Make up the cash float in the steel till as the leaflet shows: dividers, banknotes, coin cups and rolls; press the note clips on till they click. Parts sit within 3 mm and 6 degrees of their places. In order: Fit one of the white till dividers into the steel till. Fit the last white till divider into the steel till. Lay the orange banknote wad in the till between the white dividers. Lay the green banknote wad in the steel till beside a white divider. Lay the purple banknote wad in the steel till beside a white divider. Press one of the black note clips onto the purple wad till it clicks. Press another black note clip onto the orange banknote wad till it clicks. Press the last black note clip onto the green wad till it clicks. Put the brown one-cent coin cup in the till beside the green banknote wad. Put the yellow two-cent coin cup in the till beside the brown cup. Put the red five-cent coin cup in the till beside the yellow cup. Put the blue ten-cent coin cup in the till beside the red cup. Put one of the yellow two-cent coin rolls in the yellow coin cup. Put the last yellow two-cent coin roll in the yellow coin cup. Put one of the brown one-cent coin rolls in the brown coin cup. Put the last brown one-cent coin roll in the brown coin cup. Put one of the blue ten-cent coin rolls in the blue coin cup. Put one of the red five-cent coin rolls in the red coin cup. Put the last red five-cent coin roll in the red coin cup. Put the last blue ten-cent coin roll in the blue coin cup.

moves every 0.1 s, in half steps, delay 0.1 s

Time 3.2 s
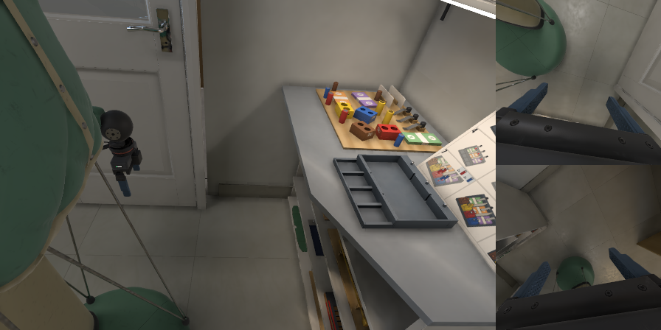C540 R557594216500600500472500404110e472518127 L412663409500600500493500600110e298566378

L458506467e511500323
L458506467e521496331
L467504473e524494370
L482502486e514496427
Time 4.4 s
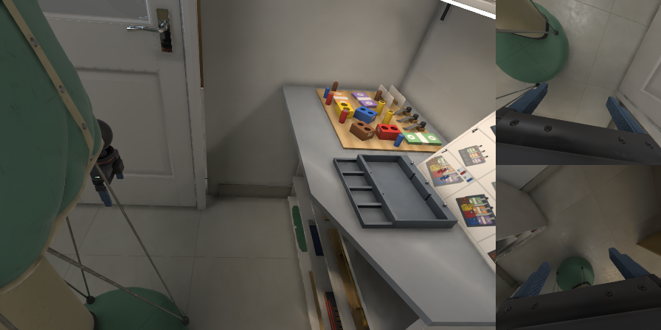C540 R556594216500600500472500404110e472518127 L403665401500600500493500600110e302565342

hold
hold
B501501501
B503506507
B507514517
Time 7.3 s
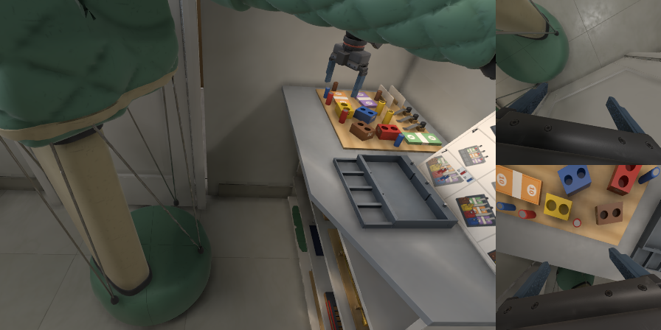C540 R582594464500600500551501414110e590518341 L342664478500600500422499563110e317565364

R500498508500498500460
R523504521500488500460
R552510537500478500460
R573516551500470500460 L500498498
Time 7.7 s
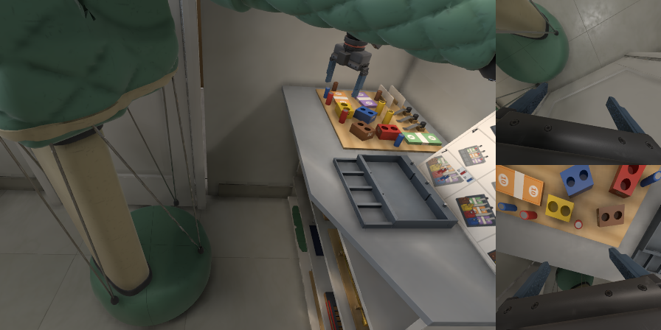C540 R586595467499600500557501418098e591520345 L342665478500600500422500563110e317565364

R583518559500464498460
R586518562500462498460
R586518564500462498471e519514565
R584518561500464498500
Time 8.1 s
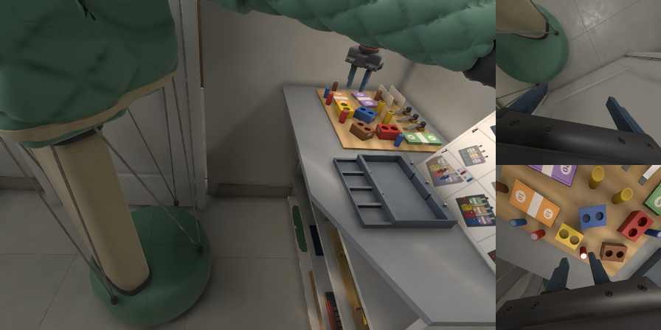C540 R605599480499600500576501435020e595524359 L342665478499600500422500563110e317565364

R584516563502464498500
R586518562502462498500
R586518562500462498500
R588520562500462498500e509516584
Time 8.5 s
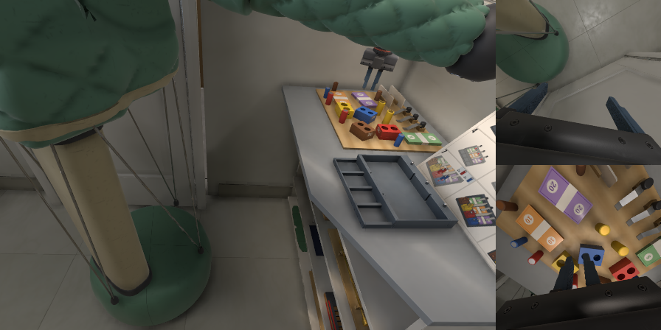C540 R624604493499600500591500459019e598528375 L342665478500600500422500563110e317565364

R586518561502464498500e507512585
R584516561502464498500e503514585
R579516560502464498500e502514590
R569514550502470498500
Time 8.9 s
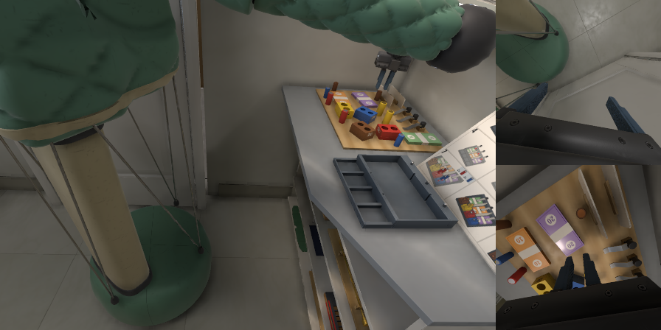C540 R642609507499600500599501485019e599531394 L342665478500600500422500563110e317565364

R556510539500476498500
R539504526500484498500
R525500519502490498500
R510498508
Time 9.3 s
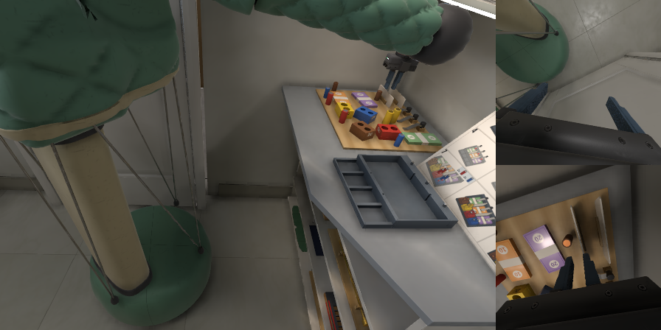C540 R654612515499600500600501501019e599533405 L342665478500600500422500563110e317565364

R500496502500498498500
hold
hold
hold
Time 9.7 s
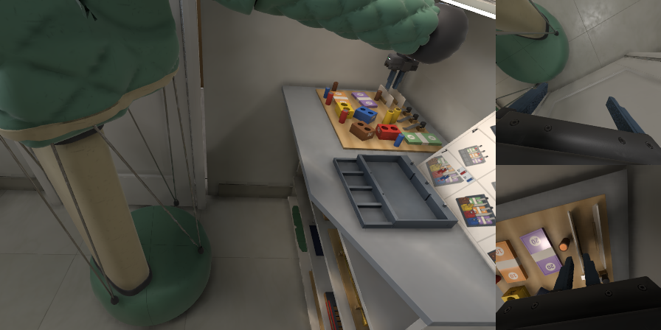C540 R655612516500600500600500503019e598533405 L342665478500600500422500563110e317565364

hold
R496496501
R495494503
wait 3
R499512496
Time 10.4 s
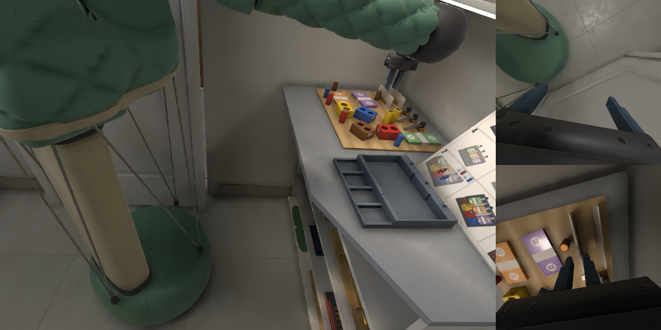C540 R654612516500600500600500503019e598533406 L342665478500600500422500563110e317565364

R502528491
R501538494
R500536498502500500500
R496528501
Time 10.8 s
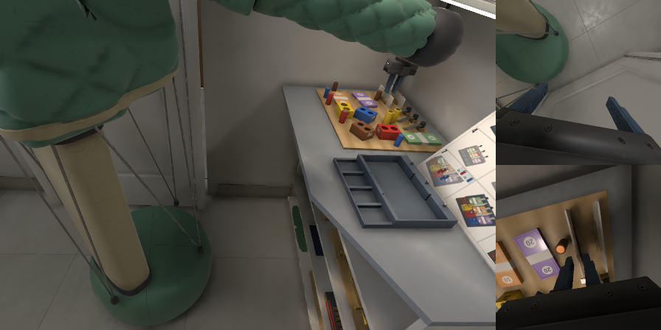C540 R655619515500600500600500503019e598536406 L342665478500600500422500563110e317565364

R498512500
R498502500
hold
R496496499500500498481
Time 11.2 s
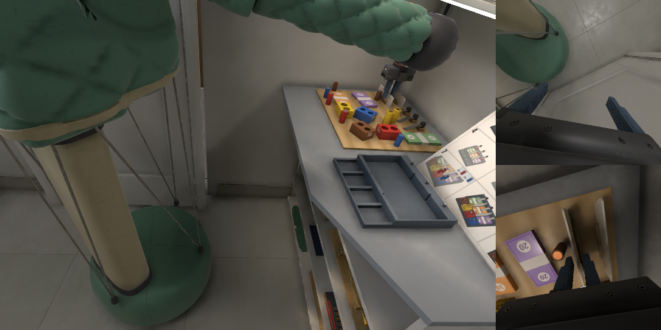C540 R655622515500600500600500503019e597538407 L342665478500600500422500563110e317565364

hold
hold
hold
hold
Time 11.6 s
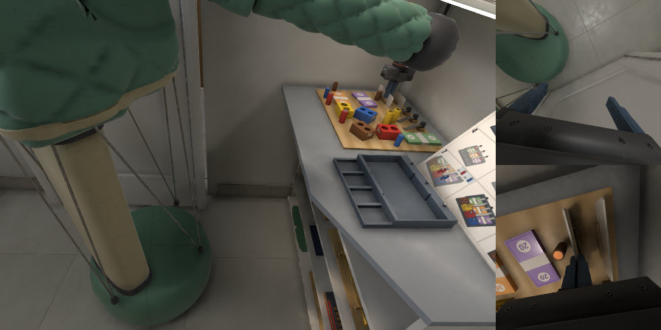C540 R655622515500600500600500503002e597537406 L342665478500600500422500563110e317565364

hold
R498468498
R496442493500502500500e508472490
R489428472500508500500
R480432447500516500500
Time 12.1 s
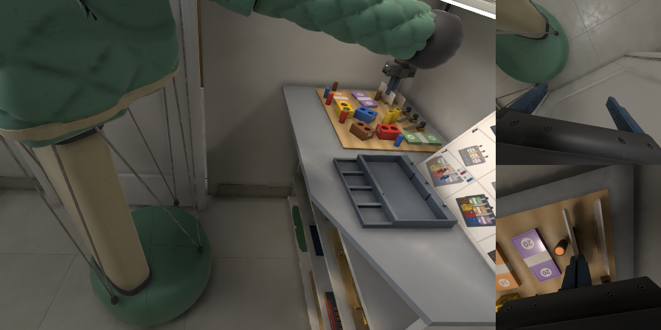C540 R655615514501600500600499501002e599532402 L342664478500600500422500563110e317564364

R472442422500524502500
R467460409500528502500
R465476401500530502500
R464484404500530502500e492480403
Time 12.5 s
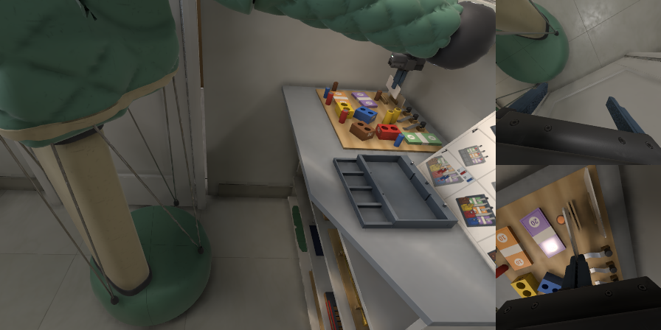C540 R650605499501600500599499486002e599529385 L342665478500600500422500563110e317564364

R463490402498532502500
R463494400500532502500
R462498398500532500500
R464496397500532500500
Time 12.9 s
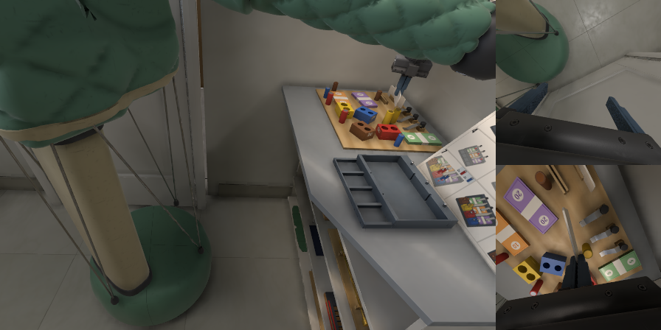C540 R642603475501600501592500460002e595523357 L342665478500600500422500563110e317565364

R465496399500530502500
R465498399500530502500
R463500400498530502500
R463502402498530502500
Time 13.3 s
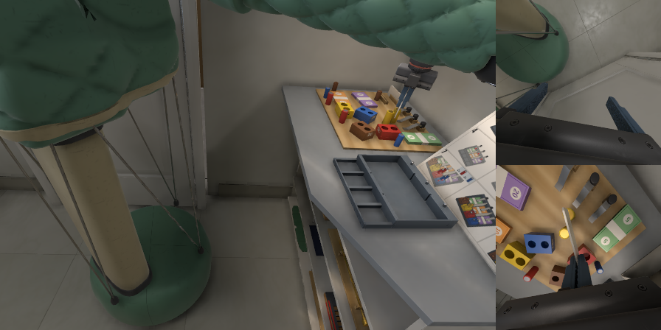C540 R634604453501600501580500440002e588518337 L342665478500600500422500563110e317565364

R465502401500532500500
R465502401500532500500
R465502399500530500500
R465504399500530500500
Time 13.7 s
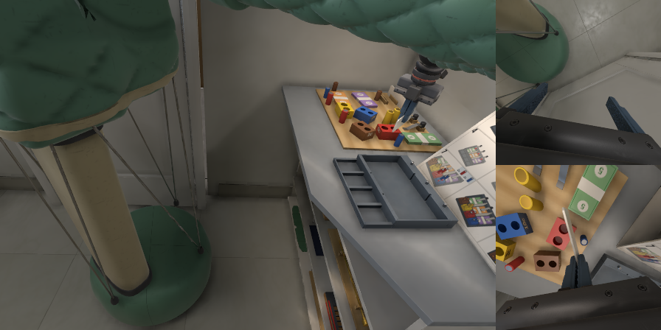C540 R628605434501600501566500425002e581511324 L342665478500600500422500563110e317565364

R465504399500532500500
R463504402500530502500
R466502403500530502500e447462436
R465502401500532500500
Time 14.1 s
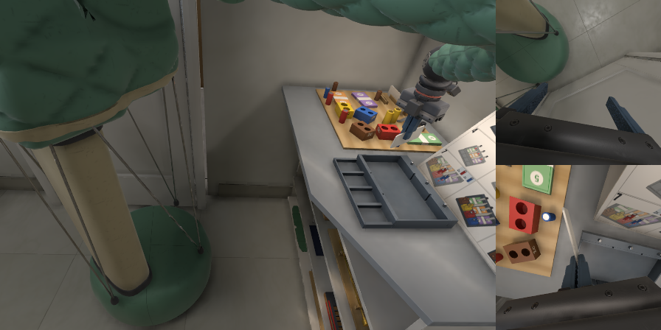C540 R620606410500600500545500411002e567499305 L342665478500600500422500563110e317565364

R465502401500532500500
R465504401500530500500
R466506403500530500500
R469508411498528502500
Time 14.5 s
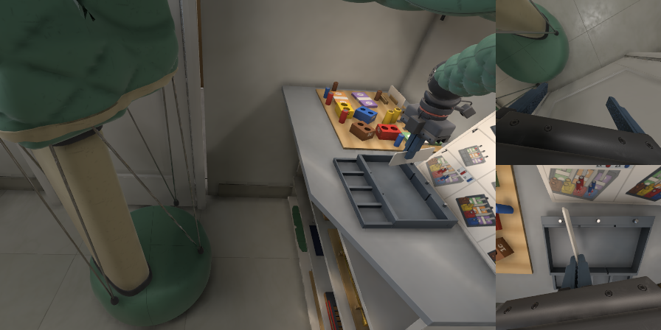C540 R612608388501600501522501403002e554489293 L342665478500600500422500563110e317565364

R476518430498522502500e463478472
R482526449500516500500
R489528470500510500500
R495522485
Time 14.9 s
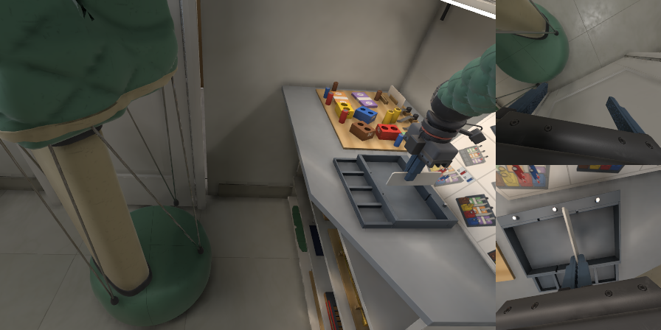C540 R607612373500600501507501400002e549485289 L342665478500600500422500563110e317565364

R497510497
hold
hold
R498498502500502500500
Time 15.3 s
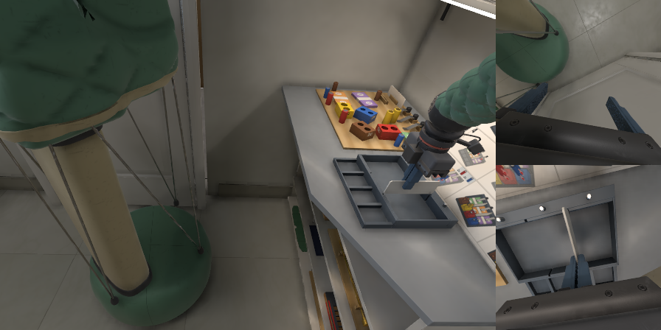C540 R607615372500600501506501400002e549485289 L342665478500600500422500563110e317565364

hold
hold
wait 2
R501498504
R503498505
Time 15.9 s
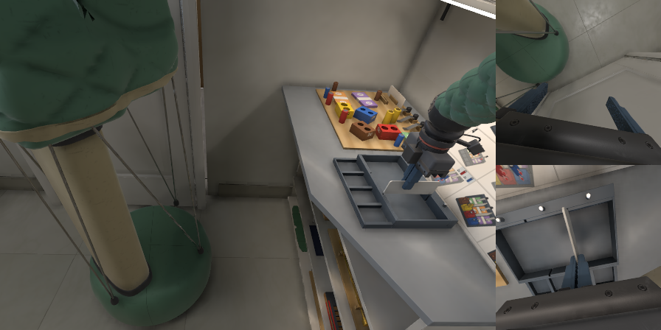C540 R607615372500600501505501400002e549485289 L342665478500600500422500563110e317565364

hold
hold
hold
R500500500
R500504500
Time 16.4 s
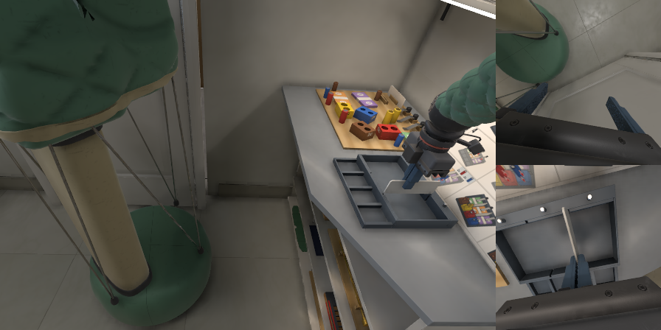C540 R607615372500600501505501400002e549486289 L342665478500600500422500563110e317565364

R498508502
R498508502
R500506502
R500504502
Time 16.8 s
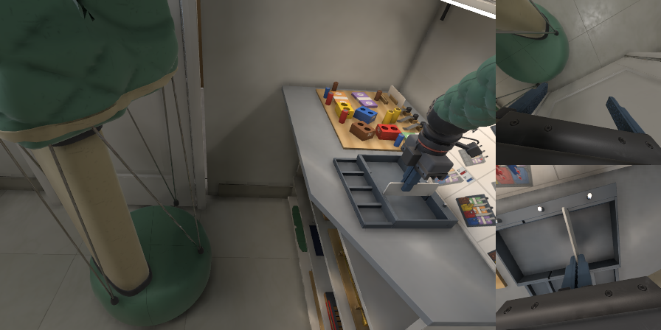C540 R607617372500600501505501400002e550486290 L342665478500600500422500563110e317565364

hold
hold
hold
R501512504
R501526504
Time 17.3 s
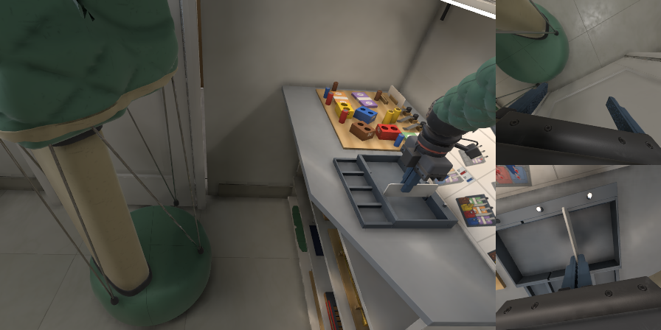C540 R607618372500600501505501400002e550486290 L342665478500600500422500563110e317565364

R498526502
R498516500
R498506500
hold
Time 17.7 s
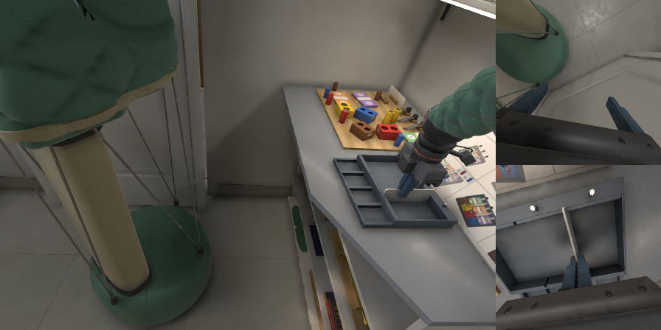C540 R608623372500600501506501400002e553488292 L342664478500600500422500563110e317565364

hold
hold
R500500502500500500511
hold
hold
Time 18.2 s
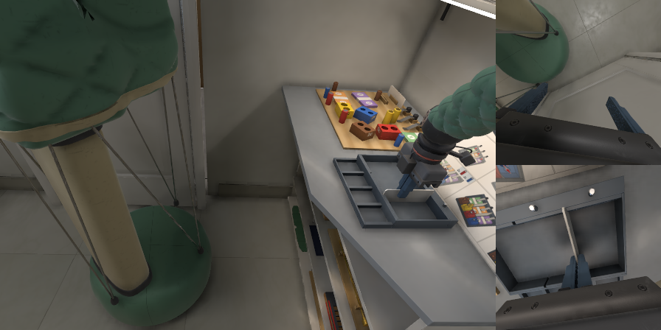C540 R607623372500600501506501400010e553488292 L342665478500600500422500563110e317565364

hold
R498482502
R499454504
R504442518500494500500e485496489
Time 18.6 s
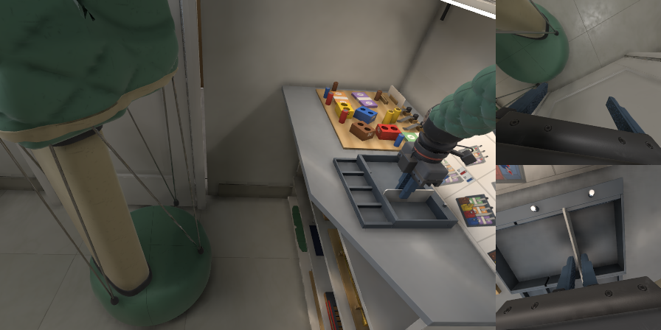C540 R608621372500600501505501400013e552487292 L342664478500600500422500563110e317565364

R513452540500488500500
R525472564498482500506
R536488588498474500500
R542496601500470500500
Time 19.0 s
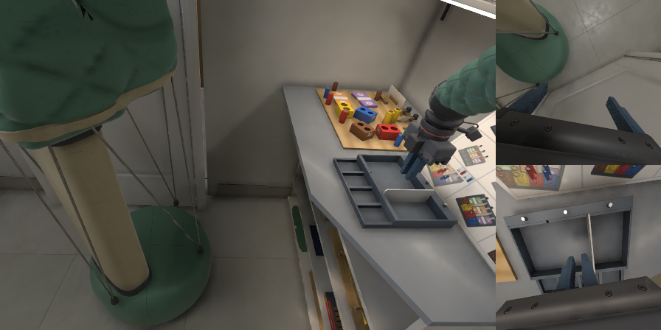C540 R612612385500600500519500402019e556491295 L342665478500600500422500563110e317565364

R541494608500470500500
R540494604500470498500
R538494604500470498500
R538494604500470500500
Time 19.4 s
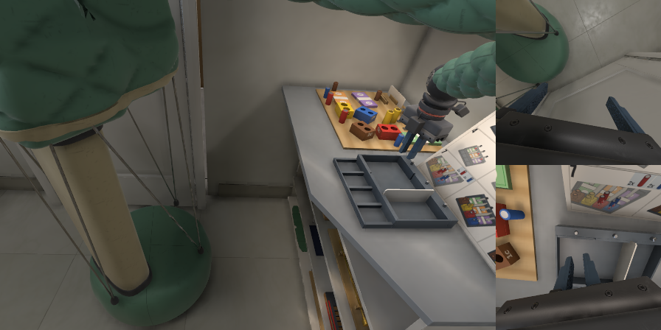C540 R622612407500600500541500409019e570501308 L342665478500600500422500563110e317565364

R540492602500470500500
R540492602502470498500
R540494602502470498500
R540494602500470500500
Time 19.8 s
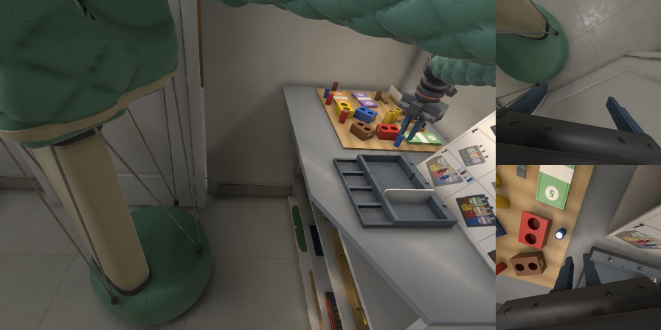C540 R631611430500600501561501421019e581512323 L342665478500600500422500563110e317565364

R538494602500470500500e547538588
R538494604500470498500
R540490602500470498500
R537494598500470498500
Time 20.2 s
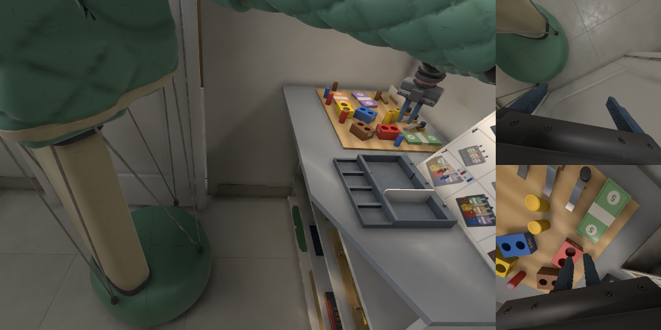C540 R640610452499600500577501436019e590520342 L342665478500600500422500563110e317565364

R538494602502470498500
R537496600500470498500e528524598
R540494602500468498500e525520603
R540494602500470498500e522520608
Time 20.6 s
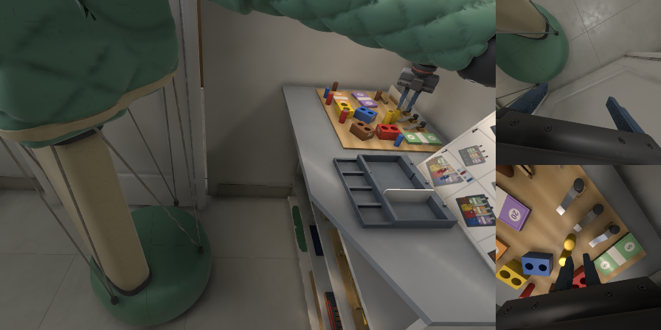C540 R649610474500600500590500456019e596525364 L342665478500600500422500563110e317565364

R540498602502470498500
R538500602502470498500
R538500602500470498500
R537502600500470498500
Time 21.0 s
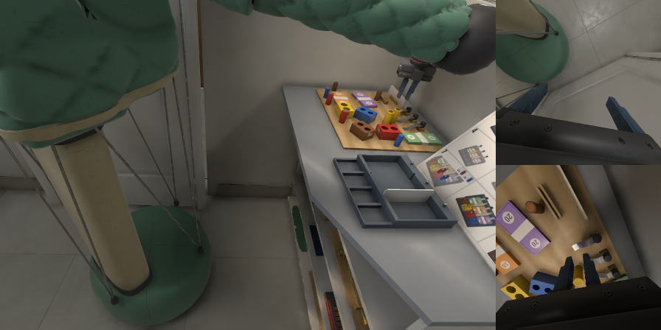C540 R657610494500600500597500475019e599529381 L342665478500600500422500563110e317565364

R538502596500470498500e497510624
R534502585502474498500
R527498574502478498500
R520500553500484498500
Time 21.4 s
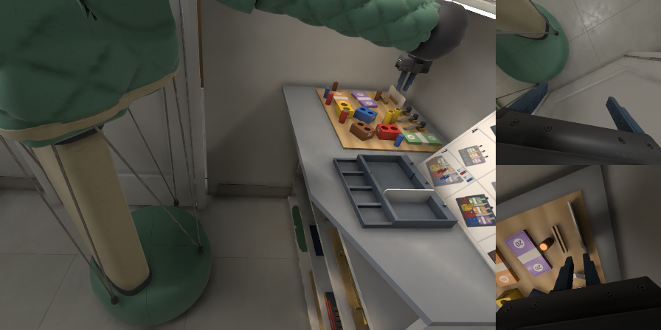C540 R665612515499600500600501497019e598532411 L342665478500600500422500563110e317565364

R514496536502488498500
R506496519502494498500
R501496506
hold
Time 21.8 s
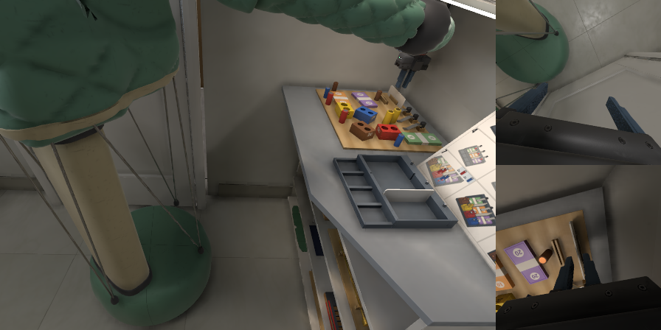C540 R668612521500600500600500503019e597533419 L342665478500600500422500563110e317564364

hold
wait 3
R496494499
R495494497
hold
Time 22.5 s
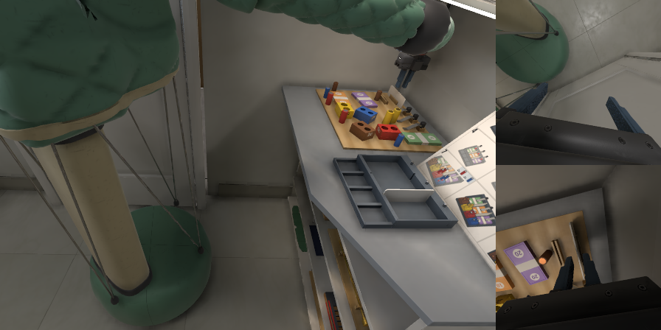C540 R667612521500600501600500503019e597533418 L342665478500600500422500563110e317565364

hold
hold
R498510498
R496524499498500500500
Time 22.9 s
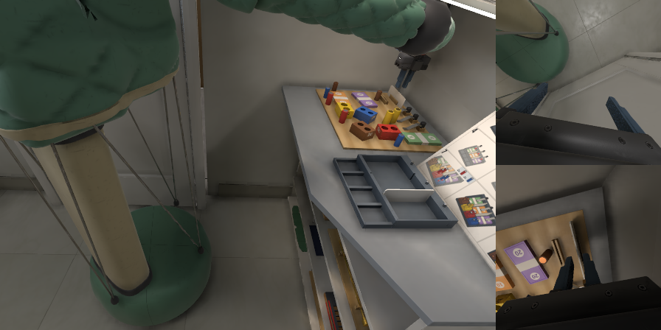C540 R667612520500600501600500503019e597533418 L342665478500600500422500563110e317565364

R496534499
R496536501
R498528498
R498514498
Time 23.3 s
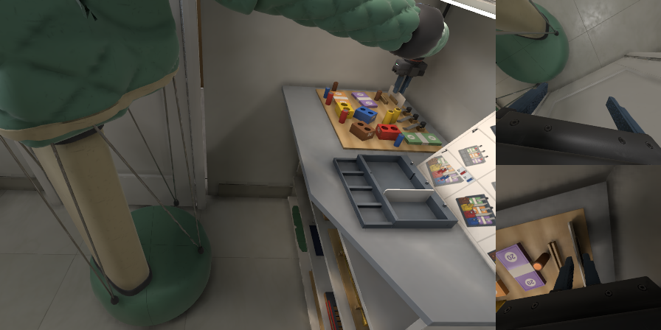C540 R667620520500600500600500503019e595537421 L342665478500600500422500563110e317565364

R498502498
hold
R498494500500500500481
hold
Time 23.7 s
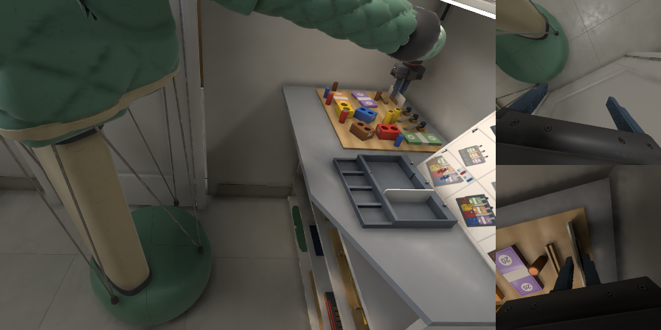C540 R667622520500600500600500503019e595537421 L342665478500600500422500563110e317564364

hold
R498496498
hold
hold
hold
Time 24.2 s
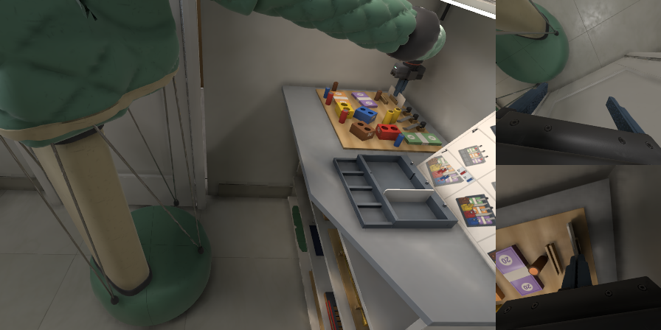C540 R667622520500600500600500503002e595537421 L342665478500600500422500563110e317565364

Re491520506
Re490532509
Re487538507
Re485540507
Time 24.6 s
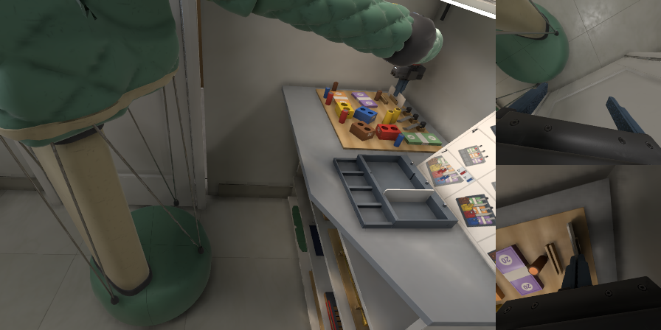C540 R667622520500600500600500503002e594542421 L342665478500600500422500563110e317564364

Re486536511
Re484538512
Re484536512
hold
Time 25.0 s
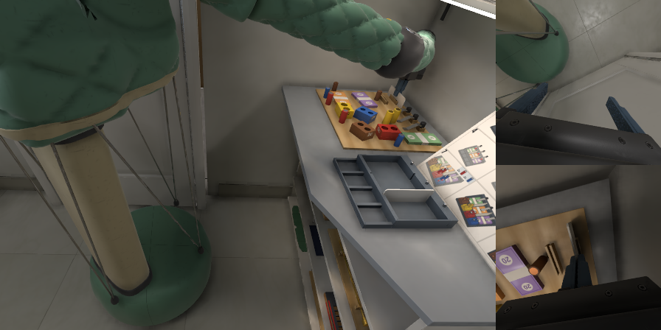C540 R667622520500600500600500503002e591550421 L342665478500600500422500563110e317565364

hold
hold
R496470499
R494446493500502500500
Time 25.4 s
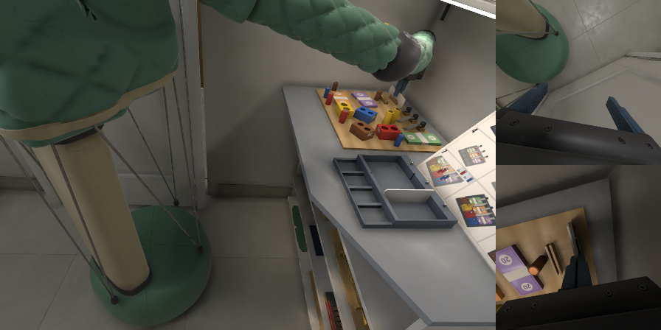C540 R667620520500600500600500503002e591550421 L342665478500600500422500563110e317564364

R485438471502510500500
R473446447500518500500
R467454426500524500500
R460460415500530502500
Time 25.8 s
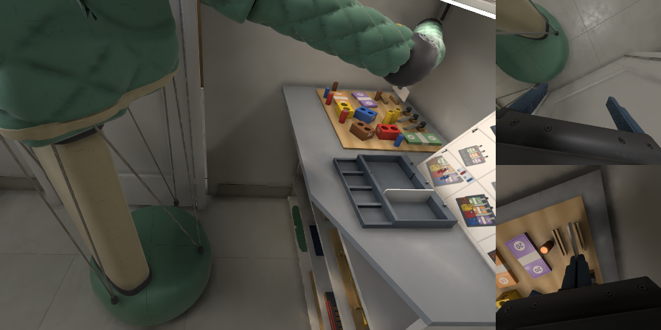C540 R663609510501600500600499491002e594548404 L342665478500600500422500563110e317564364

R456464405500534502500
R456468407500532502500e500488391
R455480403498532502500e496482390
R455490403498534502500
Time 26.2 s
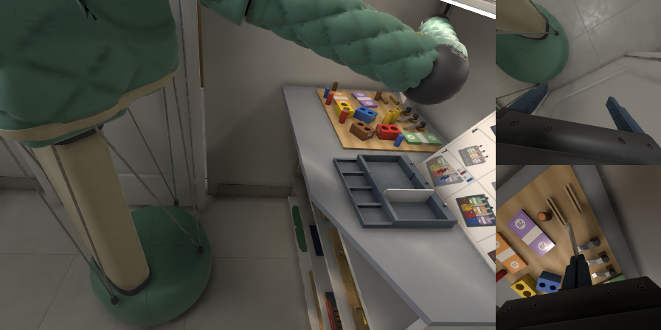C540 R654603490501600500594499467002e594545379 L342664478500600500422500563110e317564364

R453496402500534500500
R455498400500534500500
R455498400500534502500
R455498403500534502500
